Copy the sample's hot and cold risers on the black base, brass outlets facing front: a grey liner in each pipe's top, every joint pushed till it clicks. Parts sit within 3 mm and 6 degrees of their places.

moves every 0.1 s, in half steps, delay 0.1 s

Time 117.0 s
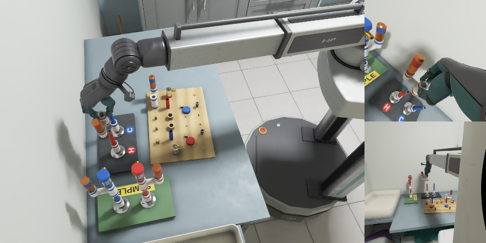C557 R437680376499600502404499472016t515530622i524561623m505561622r492529564l483531556e487633394

R498524507481490495500t501532485
R498528507482490496500
R499530506485492497500
R501526504490496497500
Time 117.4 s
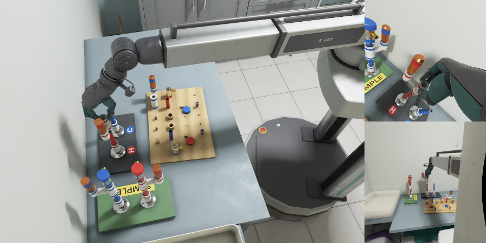C557 R437685376502599490406498465016t514530622i524561623m505561623r492529564l483531556e485639401

R500522503
hold
R500502503
hold
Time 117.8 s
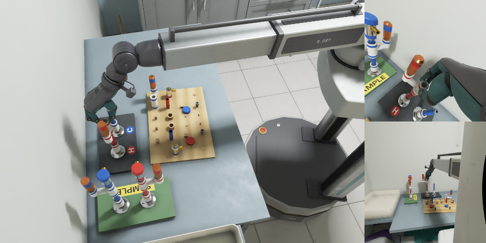C557 R437689376503599487407498464016t513530622i524560622m505562623r492529564l483531556e485642402

hold
Rt505532485m500482492
hold
hold
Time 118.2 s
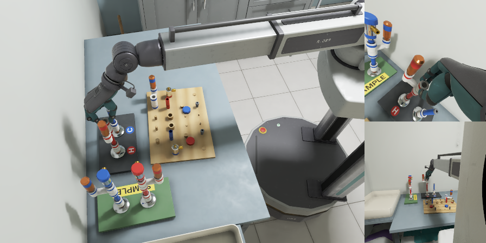C557 R437689377503599487407498464016t513530622i524560622m504562623r492529564l483531556e485642402

R501496502
hold
hold
hold
